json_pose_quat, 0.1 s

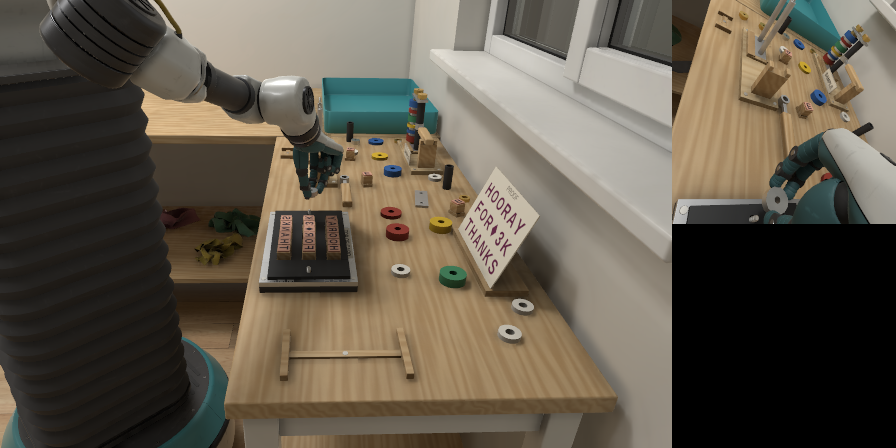R 322 -392 77, 1 0 -100, 94 35 1, 17, tips 15 29 125, 24 62 126, 6 60 125, -10 43 56, -22 42 51. Base. Camera -272 -1072 473, 62 64 -46, 72 -69 2
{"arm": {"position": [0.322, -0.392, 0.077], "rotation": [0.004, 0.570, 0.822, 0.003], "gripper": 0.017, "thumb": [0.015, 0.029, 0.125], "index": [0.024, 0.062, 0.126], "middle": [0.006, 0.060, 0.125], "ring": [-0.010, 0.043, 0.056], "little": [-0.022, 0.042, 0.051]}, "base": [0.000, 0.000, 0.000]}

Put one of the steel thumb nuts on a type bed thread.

{"arm": {"position": [0.323, -0.391, 0.079], "rotation": [0.005, 0.571, 0.821, 0.003], "gripper": 0.002, "thumb": [0.017, 0.040, 0.122], "index": [0.022, 0.053, 0.123], "middle": [0.006, 0.058, 0.124], "ring": [-0.010, 0.042, 0.056], "little": [-0.021, 0.041, 0.052]}, "base": [-0.009, 0.000, -0.025]}
